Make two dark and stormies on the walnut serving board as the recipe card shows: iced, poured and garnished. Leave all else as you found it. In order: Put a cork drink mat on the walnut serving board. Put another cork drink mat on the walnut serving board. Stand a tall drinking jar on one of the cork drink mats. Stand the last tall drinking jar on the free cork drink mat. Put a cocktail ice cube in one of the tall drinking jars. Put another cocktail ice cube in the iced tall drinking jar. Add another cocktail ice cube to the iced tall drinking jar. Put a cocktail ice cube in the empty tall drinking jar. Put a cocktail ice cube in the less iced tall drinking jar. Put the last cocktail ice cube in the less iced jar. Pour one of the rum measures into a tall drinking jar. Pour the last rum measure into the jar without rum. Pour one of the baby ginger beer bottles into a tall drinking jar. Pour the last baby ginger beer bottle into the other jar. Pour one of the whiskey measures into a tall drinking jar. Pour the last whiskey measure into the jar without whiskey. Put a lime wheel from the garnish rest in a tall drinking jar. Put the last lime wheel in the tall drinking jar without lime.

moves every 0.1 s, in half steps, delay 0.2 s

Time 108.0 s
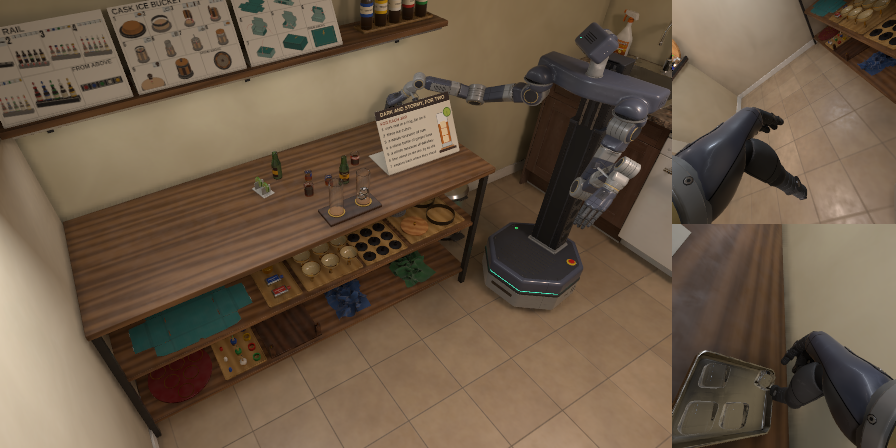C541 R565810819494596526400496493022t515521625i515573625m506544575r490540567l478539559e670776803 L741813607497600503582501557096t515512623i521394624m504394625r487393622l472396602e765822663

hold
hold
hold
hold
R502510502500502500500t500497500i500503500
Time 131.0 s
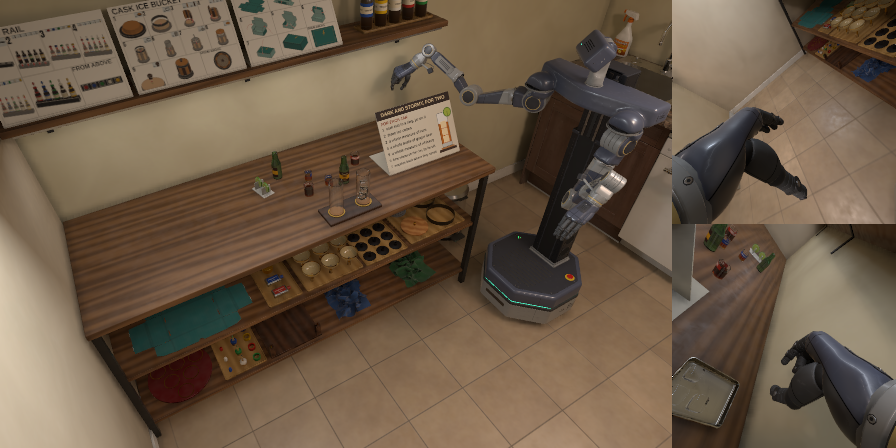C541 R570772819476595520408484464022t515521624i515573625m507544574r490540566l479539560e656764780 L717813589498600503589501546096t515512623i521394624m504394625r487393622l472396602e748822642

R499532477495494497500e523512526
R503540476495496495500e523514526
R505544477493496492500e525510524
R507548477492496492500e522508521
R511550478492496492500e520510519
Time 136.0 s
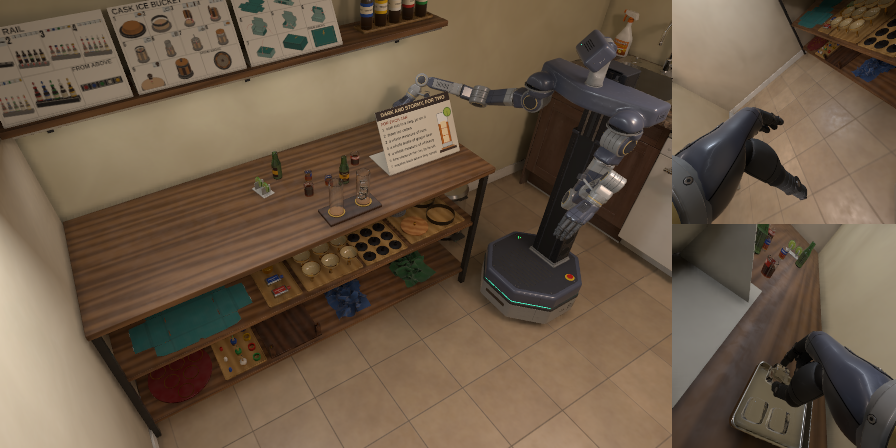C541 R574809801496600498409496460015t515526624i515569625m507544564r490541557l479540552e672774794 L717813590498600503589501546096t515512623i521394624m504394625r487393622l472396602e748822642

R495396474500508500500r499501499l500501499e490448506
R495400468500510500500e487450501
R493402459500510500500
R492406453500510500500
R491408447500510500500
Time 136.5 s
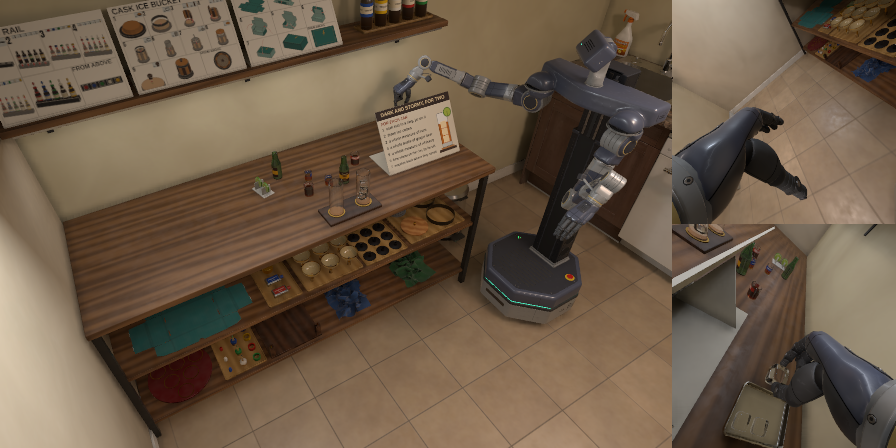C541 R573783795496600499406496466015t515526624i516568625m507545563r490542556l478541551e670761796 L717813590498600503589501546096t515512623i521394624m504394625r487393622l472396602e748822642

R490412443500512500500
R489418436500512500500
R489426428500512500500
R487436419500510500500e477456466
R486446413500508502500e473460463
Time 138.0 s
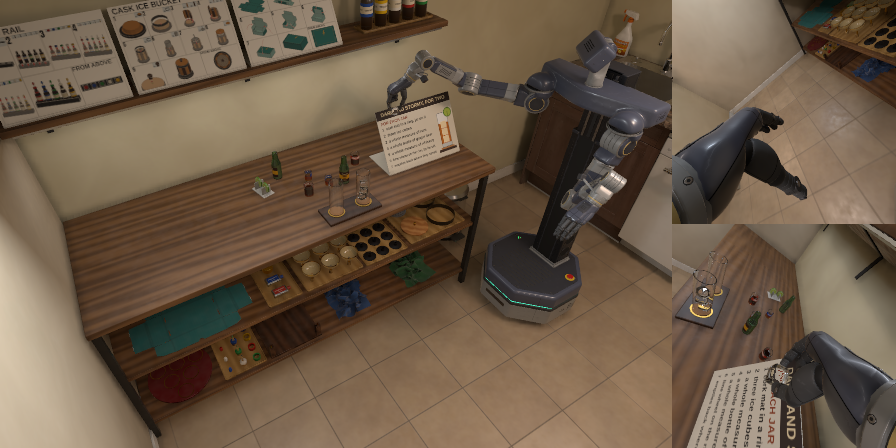C541 R557754728496600499401496483015t515526624i516568625m507545563r489542556l478541551e648742763 L717813589498600503589501546096t515512623i521394624m504394625r487393622l472396602e748822642

R496514479
R501502494
hold
hold
hold
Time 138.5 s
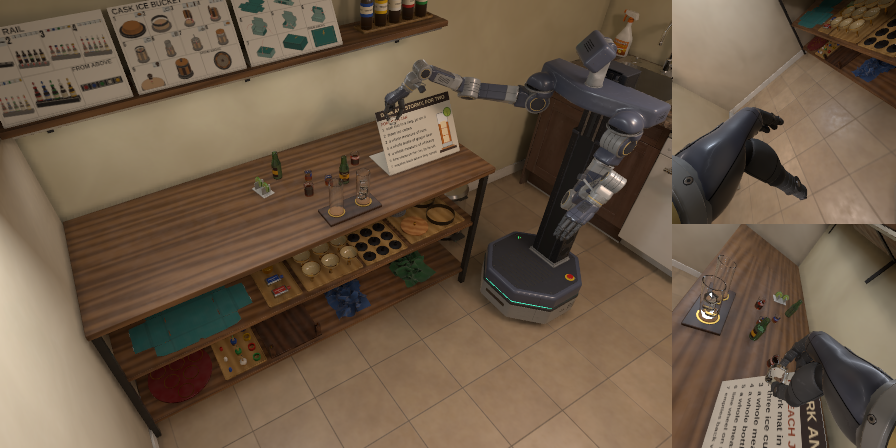C541 R554759720495600499402495483015t516526624i516568625m507545563r490543556l478541551e645744756 L717813589498600503589501546096t515512623i521394624m504394625r487393622l472396602e748822642

B504502500
B511504500
B519508500
B527511500
B534514501
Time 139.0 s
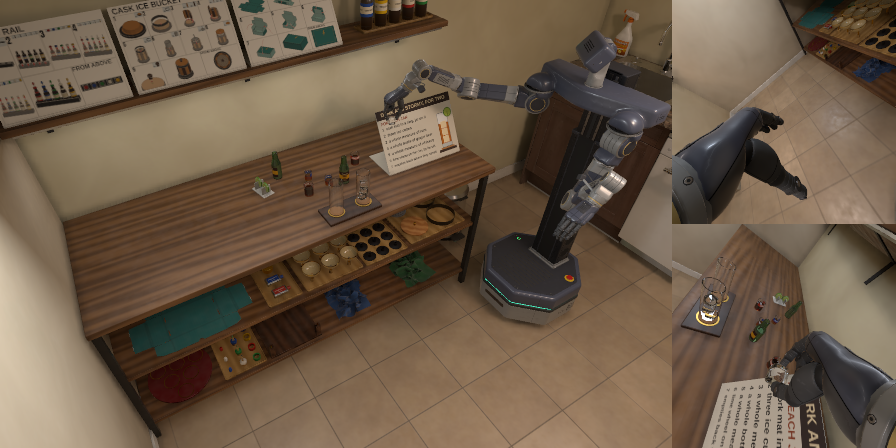C541 R553758718495600499402495483015t516526624i516568625m507545563r490543556l478541551e644744754 L716813587497600503589501546096t515512623i521394624m504394625r487393622l472396602e746822640

B540516501
B545519501
B550520500
B553522500
B556523501
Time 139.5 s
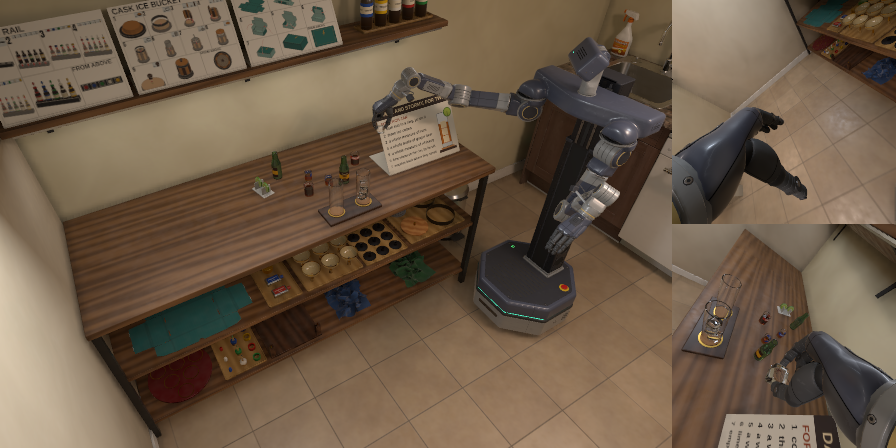C541 R538759699495600499402495482015t516526624i516568625m507545563r490543556l478541551e631744737 L701813569498600503589501546096t515512623i521394624m504394625r487393622l472396602e733822624

B557523501
B557523501
B556523501
B554522501
B551521501
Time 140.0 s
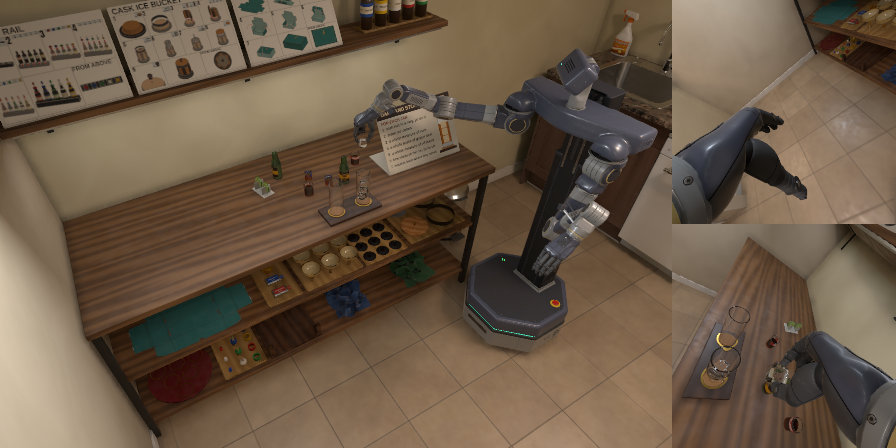C541 R518759672495600499402495482015t516526624i516568625m507545563r490543556l478541551e611744712 L681813543498600503589501546096t515512623i521394624m504394625r487393622l472396602e713822598

B547519501
B541517500
B535514500
B529512500
B522509501
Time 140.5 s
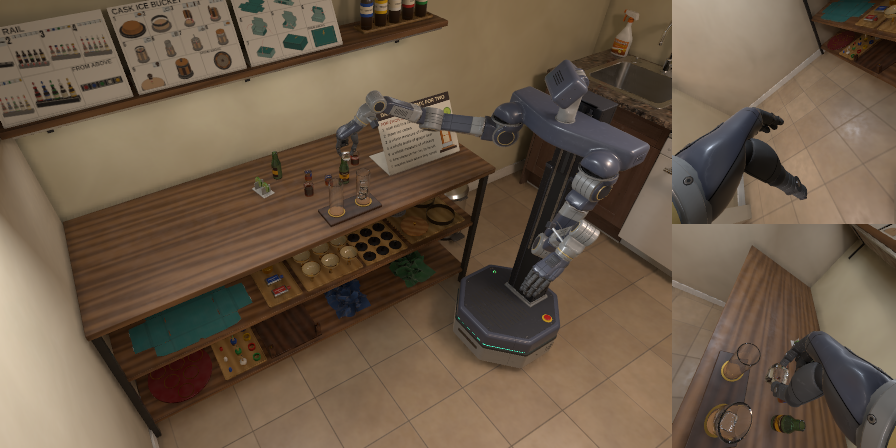C541 R500759650495600499402495482015t516526624i516568625m507545563r490543556l478541551e593744689 L664813520498600504589500546096t515512623i521394624m504394625r487393622l472396602e696822575

B513506500
B505502500
hold
hold
hold
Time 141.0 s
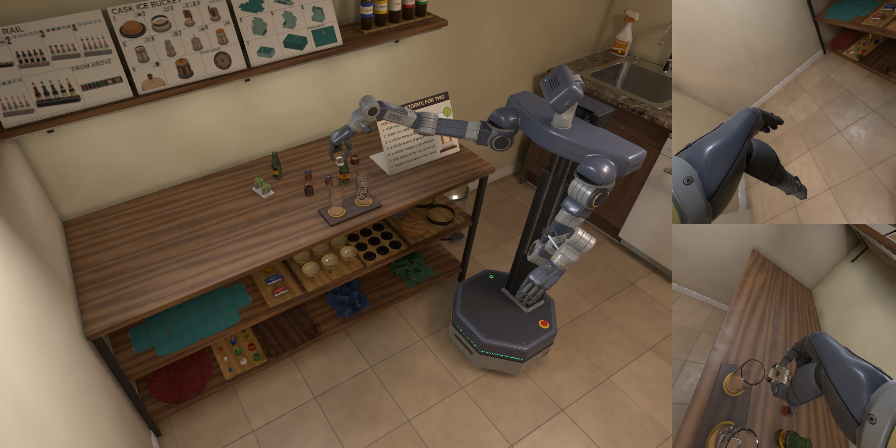C541 R495758642495600499402495482015t516526624i516568625m507545563r490543556l478541551e586744680 L659813513498600504589500547096t515512623i521394624m504394625r487393622l472396602e689822566

hold
hold
Rt500511498
hold
hold
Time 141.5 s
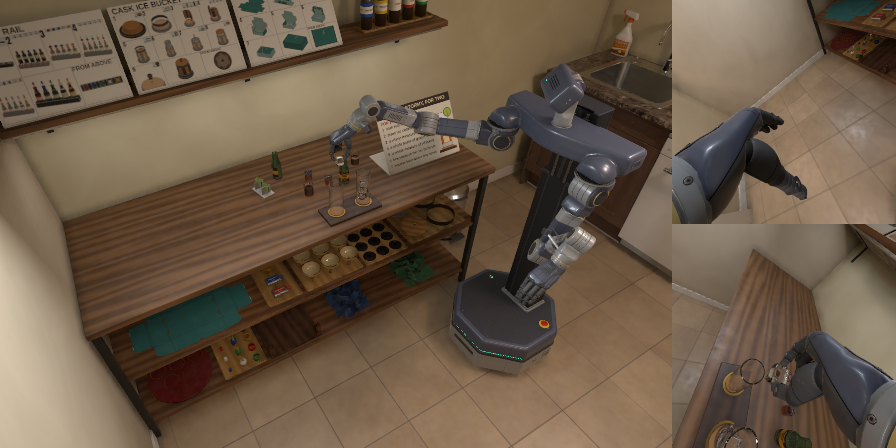C541 R495759643495600499402495482015t516526624i516568625m507545563r490543556l478541551e586744680 L659813514498600503589500547096t515512623i521394624m504394625r487393622l472396602e689822567

hold
R495512485
R488528471
R483550468500502500500
R482562471
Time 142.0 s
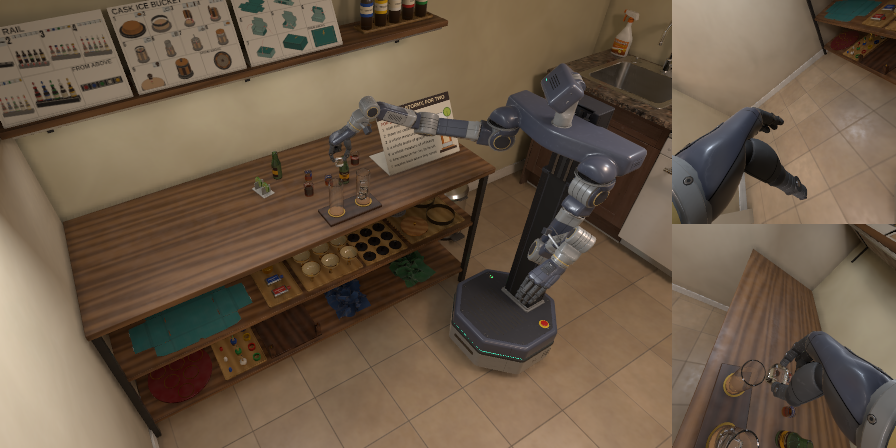C541 R494760641495600499402495482015t515526624i516568625m507545563r490543556l478541551e586744679 L659813514498600503589501547096t515512623i521394624m504394625r487393622l472396602e689822567

R489558483
R499546496
R504534501
R504524501
R504518501
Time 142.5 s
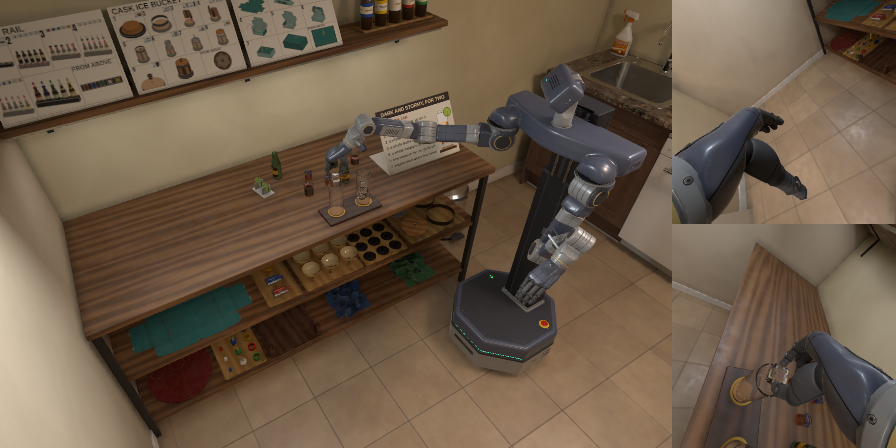C541 R491775636495600499402495483015t515526624i516568625m507545563r490543556l478541551e585751675 L659813514498600503589501546096t515512623i521394624m504394625r487393622l472396602e689822567

R504512501t501508498i500492498
R504506501t500503499i500497499
Rt500499500i500501500
Rt500498500i501502500
Rt500497500i501503500
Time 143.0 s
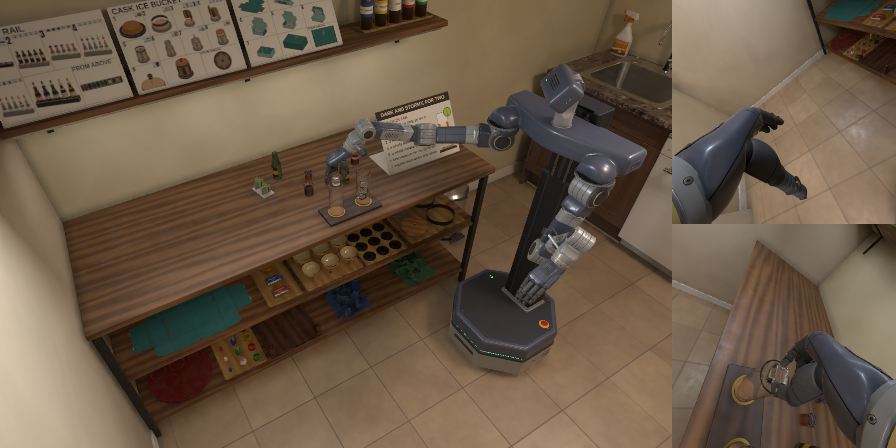C541 R491779636495600499402495482016t515525624i515569625m507545563r490543556l478541551e585755676 L659813514498600503589501547096t515512623i521394624m504394625r487393622l472396602e689822567

Rt500494500i500505500m500499502r500499501l500499501
R502498498t500495500i499504500m500499505r500500503l501498503
Rm500498507r500499504l501498505
Rm499499507r500497504
Rm499500506r500498506
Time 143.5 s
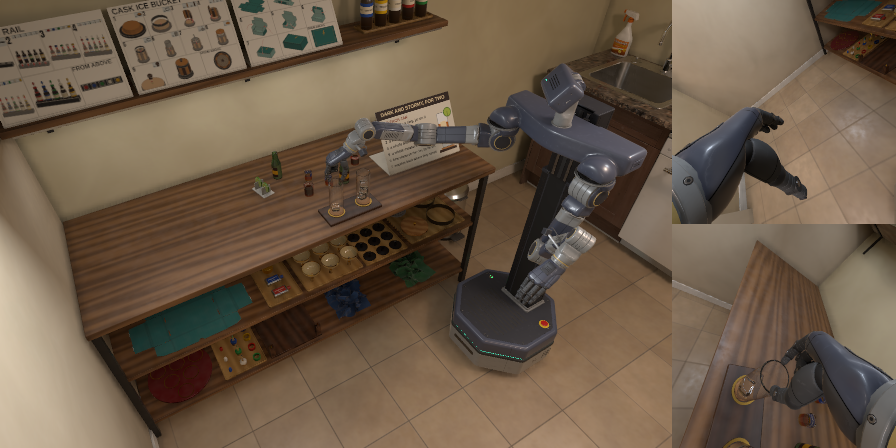C541 R491779636495600499402495483024t515520624i515574625m507544566r490542558l478540553e585755676 L659813514498600503589501547096t515512623i521394624m504394625r487393622l472396602e689822567

Rl500500502
hold
Rm500500502r500500502l500500502
R504494501
R504480501l501500502
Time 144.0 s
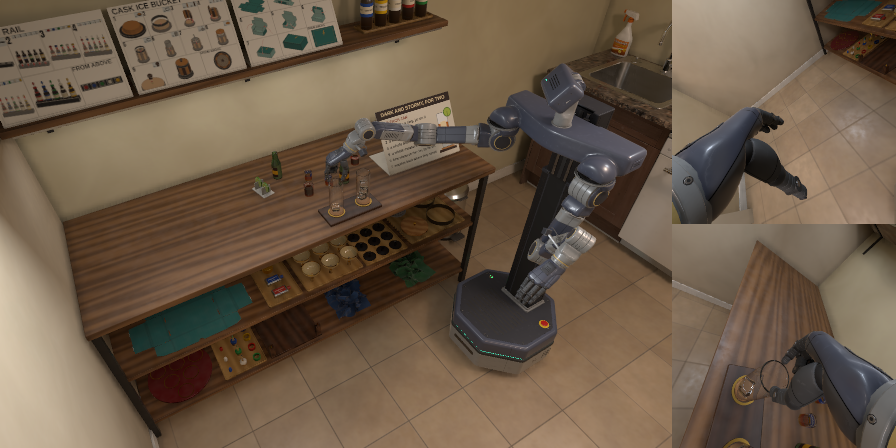C541 R491779636495600499402495482025t515519624i515574625m506543573r490540564l478539557e585755676 L659813514498600503589501547096t515512623i521394624m504394625r487393622l472396602e689822567

R504464501t500501500r500500501
R506448499t501505500i501496500m500500499r500501500
R507436504t500502500i500498500m500501500
R514432521502500498500t500504500i500496500e502452500
R521436544504498499500t500499500i500501500m500500501
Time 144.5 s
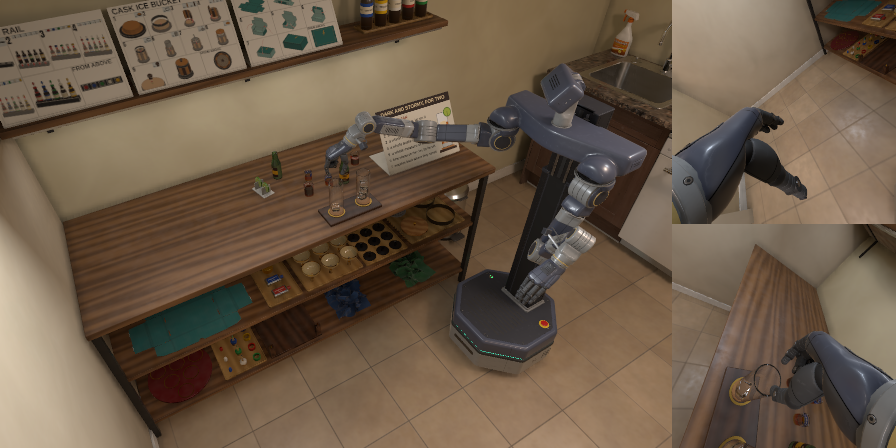C541 R491771637495600499402495482022t515521624i515573625m506543574r490540566l479539559e585751675 L659813514498600503589501547096t515512623i521394624m504394625r487393622l472396602e689822567

R524446567i500501500r500499500
R528456578504498499500
R529464584506496499500
R527470584506496499500
R527476584504498499500
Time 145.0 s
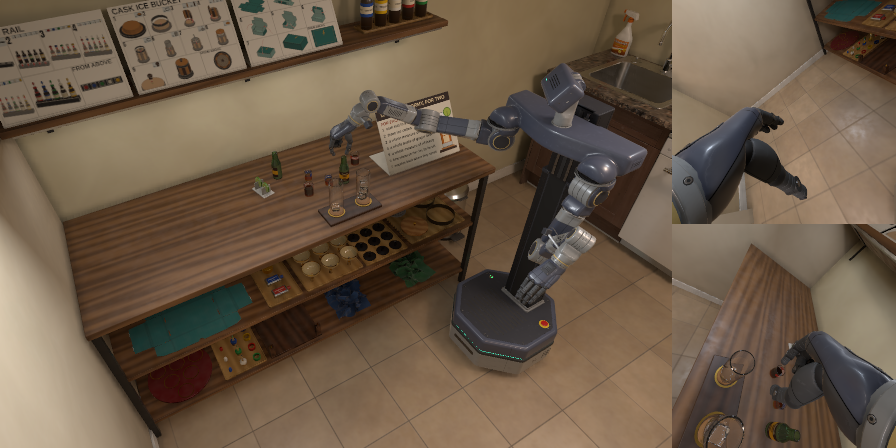C541 R496756652496600502402496481022t515521624i516573625m506543575r490540566l479539559e587743683 L659813514498600503589501547096t515512623i521394624m504394625r487393622l472396602e689822567

R526480579504498499500
R521488564504498499500
R515492544
R509496523502500500500
hold
